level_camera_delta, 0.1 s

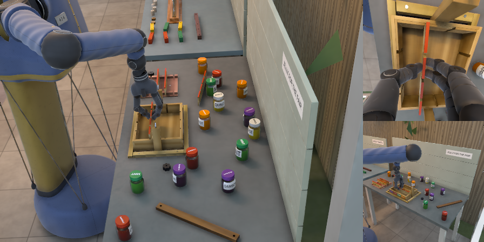R -203 1113 1645, 12 99 1, 99 -12 2, 0, tips 0 -12 175, 15 11 177, -15 11 176. Base. Camera 1185, -4 58 82, 100 6 0

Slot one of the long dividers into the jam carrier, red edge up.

R500510500501500500499t500516493i500488495m500487494 B500500500
